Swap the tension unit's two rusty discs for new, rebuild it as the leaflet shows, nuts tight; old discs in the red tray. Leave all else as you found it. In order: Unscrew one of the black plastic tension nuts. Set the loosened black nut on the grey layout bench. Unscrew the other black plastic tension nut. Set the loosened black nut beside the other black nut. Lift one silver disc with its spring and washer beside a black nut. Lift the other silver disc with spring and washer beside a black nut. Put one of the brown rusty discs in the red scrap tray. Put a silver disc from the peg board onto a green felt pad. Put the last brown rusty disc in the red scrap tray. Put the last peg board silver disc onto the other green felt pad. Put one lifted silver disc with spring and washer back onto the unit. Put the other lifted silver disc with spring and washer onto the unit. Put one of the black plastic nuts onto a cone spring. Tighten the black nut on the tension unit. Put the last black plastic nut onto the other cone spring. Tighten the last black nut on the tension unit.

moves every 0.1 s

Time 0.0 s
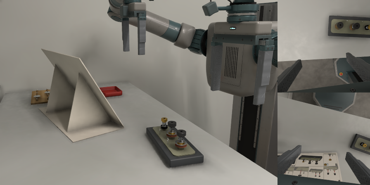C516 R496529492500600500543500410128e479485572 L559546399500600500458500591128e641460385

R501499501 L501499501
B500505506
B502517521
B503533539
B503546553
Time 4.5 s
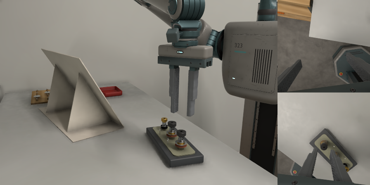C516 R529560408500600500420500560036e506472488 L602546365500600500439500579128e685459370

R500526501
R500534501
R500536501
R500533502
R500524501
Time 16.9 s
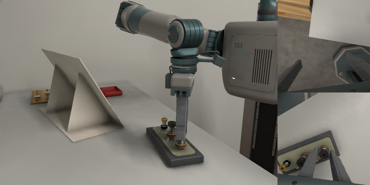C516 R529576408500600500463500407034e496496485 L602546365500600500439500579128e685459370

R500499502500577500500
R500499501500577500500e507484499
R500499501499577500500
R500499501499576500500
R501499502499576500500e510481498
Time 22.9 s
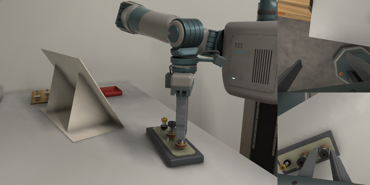C516 R529576408500600500463500407034e496496485 L602546365500600500439500579128e685459370

R500499502499577500500e506484500
R501499501499577500500
R500498501500576500500
R500499501500576500500
R500499501500576500500e510481498
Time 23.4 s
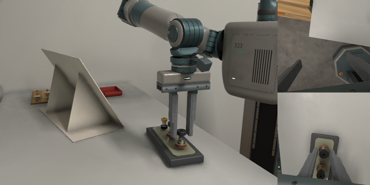C516 R529576408500600500401500487034e498490485 L602546365500600500439500579128e685460370

R500499502499577500500
R500498502499577500500
R500498502499577500500
R500499501500576500500
R500499501500576500500e517478494
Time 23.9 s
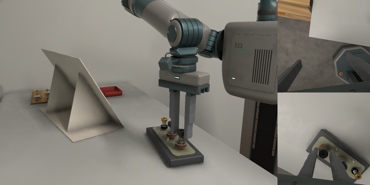C516 R529576408500600500441500581034e502481485 L602546365500600500439500579128e685460370

R500499501500576500500
R500499501500576500500
R500499502500577500500
R500499502500573500500
R500499501500553500500
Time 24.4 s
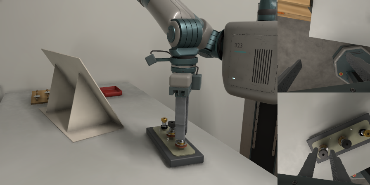C516 R529576408500600500541500591034e510471483 L602546365500600500439500579128e685459370

R500498501500526500466
R500499501500488500500
R500498502500457500500
R500498502500435500500
R500498502500426500500
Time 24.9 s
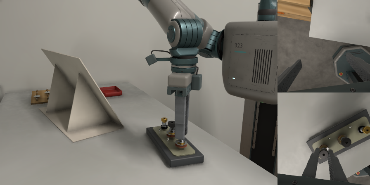C516 R529576408500600500529500596025e509473483 L602546365500600500439500579128e685459370

R500498502500424500500e481525503
R500498502500424500500
R500498502500424500500
R500498502500424500500
R500498502500424500500
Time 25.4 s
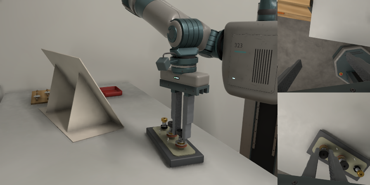C516 R529576408500600500431500572025e502482485 L602546365500600500439500579128e685459370

R500498502500423500500e489522500
R500498502500423500500
R500498502500423500500
R500498502500424500500
R500498502500424500500
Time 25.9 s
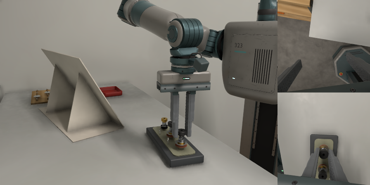C516 R529576408500600500403500475025e497491485 L602546365500600500439500579128e685459370

R500498502500424500500e494517499
R500498502500423500500
R500498502500423500500
R500498502500423500500
R500498502500424500500
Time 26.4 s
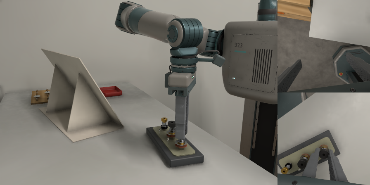C516 R529576408500600500475500403025e495498486 L602546365500600500439500579128e685459370

R500498502500424501500e498512498
R500498502500424501500
R500498502500423501500
R500498502500423500500
R500498502500423500500
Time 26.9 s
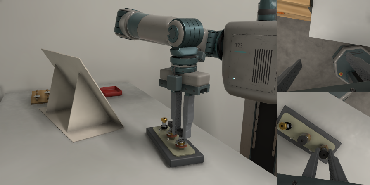C516 R529576408500600500572500431025e493503485 L602546365500600500439500579128e685459370

R500498502500424500500e499510498
R500498502500427500500
R500498502500447500500
R500498502500470500500
hold
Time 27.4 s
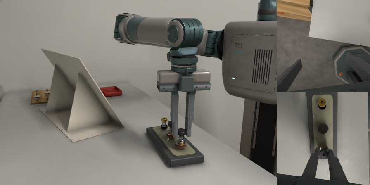C516 R529576408500600500600500510025e493506485 L602546365500600500439500579128e685459370

hold
hold
hold
R500498502500524500515
R500498502500547500509
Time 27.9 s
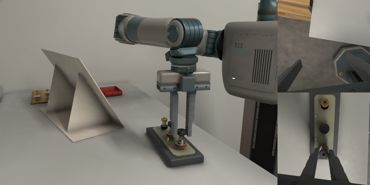C516 R529576408500600500600500509039e493506485 L602546365500600500439500579128e685459370

R501499501500567500500
R501500501500574500500e503490499
R501500501500576500500
R501499501500576500500
R500498501500576500500
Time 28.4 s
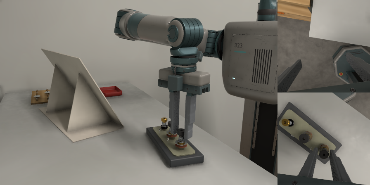C516 R529576408500600500563500422034e494502485 L602546365500600500439500579128e685459370

R500499501499577500500e504487499
R500499501499577500500
R500499502499577500500
R501499502500576500500
R500499502500576500500e506485499
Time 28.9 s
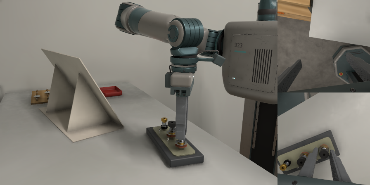C516 R529576408500600500463500407034e495497485 L602546365500600500439500579128e685459370

R500499501500576500500
R500499501499577500500
R500498501499577500500e508483498
R501499502499577500500
R500499502500576500500
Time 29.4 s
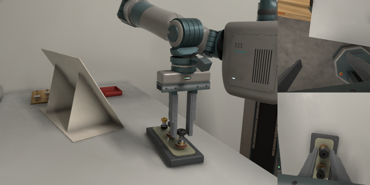C516 R529576408500600500401500487034e498490485 L602546365500600500439500579128e685459370

R501499502500576500500
R500498501500576500500e512480497
R500499501499577500500
R500499501499577500500
R500499501500577500500
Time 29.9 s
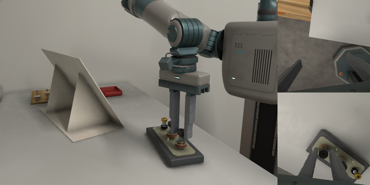C516 R529576408500600500441500581034e502481485 L602546365500600500439500579128e685459370

R500499501500576500500
R500498501500576500500e520476494
R500499502500576500500
R500498502500573500500
R500499502500553500500
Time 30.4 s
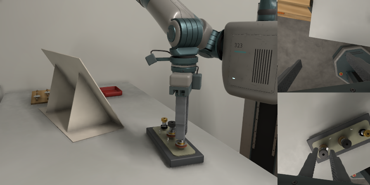C516 R529576408500600500541500591034e510472483 L602546365500600500439500579128e685459370

R500499501500526500466
R500499501500488500500
R500499501500457500500
R500499502500435500500
R500499502500427500500
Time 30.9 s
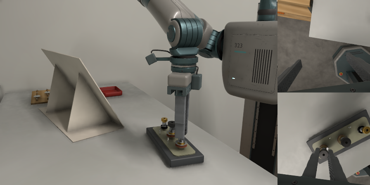C516 R529576408500600500529500596024e509473483 L602546365500600500439500579128e684459370

R501499502500424500500
R501498502500424500500
R501498502500423500500e485524502
R501498502500423500500
R501498502500423500500
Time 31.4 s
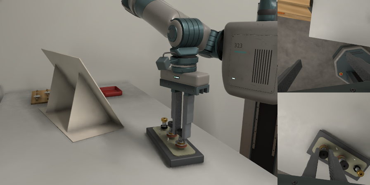C516 R529576408500600500431500573024e502482485 L602546365500600500439500579128e685460370

R500498502500423500500
R500498503500423500500
R500498503500423500500e491520499
R500498503501424500500
R500498503501424500500
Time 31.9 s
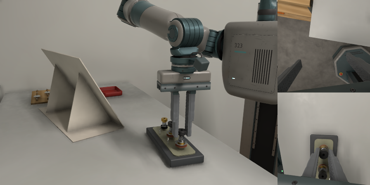C516 R529576408500600499403500475024e497491486 L602546365500600500439500579128e685459370

R500498503501424500500
R500498503501423500500
R500498502500423500500e496516498
R500498502500423500500
R500498502500424501500
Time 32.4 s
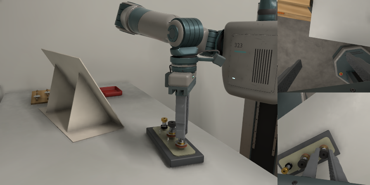C516 R529576408500600500475500403024e495498486 L602546365500600500439500579128e685459370

R499498502500424501500
R499498502500424501500
R499498502500423500500e498513498
R499498502500423500500
R500498502500423500500
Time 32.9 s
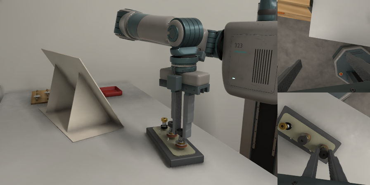C516 R529576408500600500572500431024e493503485 L602546365500600500439500579128e685460370

R500498502500424501500
R500498502500427501500
R500499501500447500500
R500500501500470500500
hold
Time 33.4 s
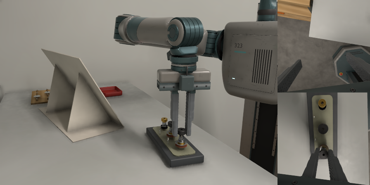C516 R529575408500600500600500510024e493507485 L602546365500600500439500579128e685460370

hold
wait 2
R500498501
R500497501
R500495501
R500494502
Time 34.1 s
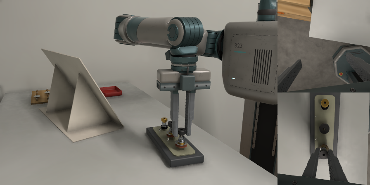C516 R529575408500600500599500512024e493507485 L602546365500600500439500579128e685460370

R501494502
hold
hold
R500498501
hold
hold
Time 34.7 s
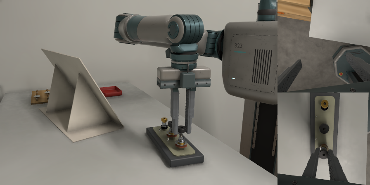C516 R529574408500600500599500512024e493506485 L602546365500600500439500579128e685460370

R500496501e501495500
R501493501500502500500
R506490503500514500500
R513489505500527500500
R525491508500538500500
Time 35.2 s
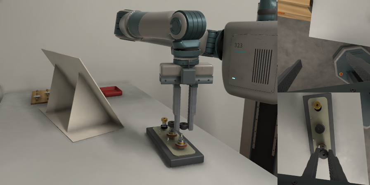C516 R531571409500600500600500495024e493503485 L602546365500600500439500579128e685459370

R536494510500543500500
R545504511500544500500
R549515512500545499500
R545529512500545499500e511503484
R537539510500545499500
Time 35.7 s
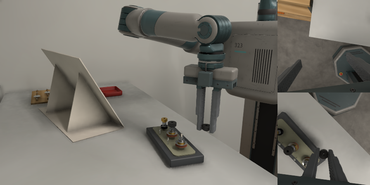C516 R548576412499600500579500439024e497500481 L602546365500600500439500579128e685459370

R524542507500545499500
R514540505499543499500
R506534503499532500500
R503528502
R501519501
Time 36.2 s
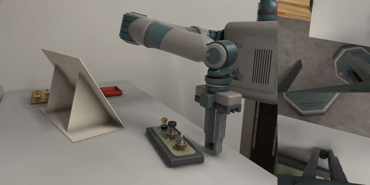C516 R553591414500600500543500410024e499506477 L602546365500600500439500579128e684459370

R501512501
R500506501
hold
hold
hold
R500499501
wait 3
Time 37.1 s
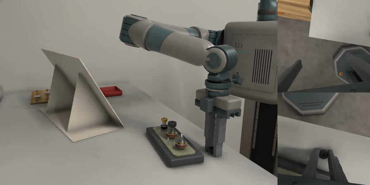C516 R553593414500600500543500410024e499508477 L602546365500600500439500579128e684459370

R500499501500500500515
R500499501500500500512
hold
hold
R500498501
R500495502
